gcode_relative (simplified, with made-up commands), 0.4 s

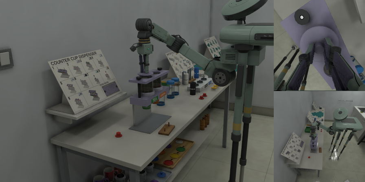R 575 323 343, 0 0 -100, 87 -50 0, 20. Base. Camera -198 1611 682, 52 -80 -29, -85 -53 -4

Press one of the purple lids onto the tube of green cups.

G91 G1 X-0.5 Y0.2 Z-3.3 A0.0 B0.0 C0.0 S9.2
